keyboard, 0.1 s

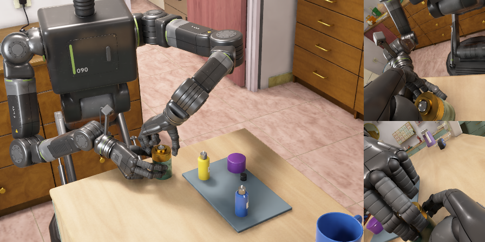R -93 802 1147, 93 35 14, 15 0 -99, 48, tips 14 12 124, 24 75 125, 6 75 125, -10 43 56, -21 42 51. L -90 761 1153, 0 100 1, 88 0 -47, 55, tips 25 -10 124, 22 -82 126, 5 -78 125, -10 -42 56, -22 -42 51. Camera 841, -2 50 86, 100 4 0

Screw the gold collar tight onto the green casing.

R> x15 index 0 2 1 L> d7 r15 s2 q4 z13 thumb -2 -1 0 ring 0 1 4 little 1 2 4
